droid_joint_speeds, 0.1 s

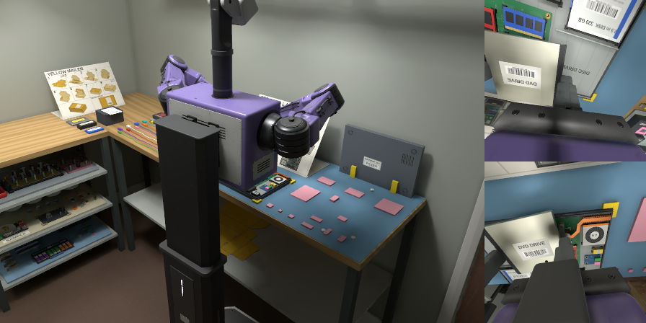R joints 100 -4 58 84 -55 -68 99, 433 84 68, -1 2 -100, 0 -100 -2, 0. L joints 112 51 42 116 -72 -65 77, 431 228 69, 0 -3 -100, 0 100 -3, 0. Torso joints 843. Base. Camera -812 -777 840, 69 56 -45, 63 -77 1

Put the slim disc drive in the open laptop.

[-0.16, -0.64, 0.02, -0.74, 0.28, -0.17, 0.11, 1.00, 0.12, 0.54, -0.13, -0.05, 0.00, -0.18, -0.64, 1.00, -0.007, 0.000, 0.000, 0.00]
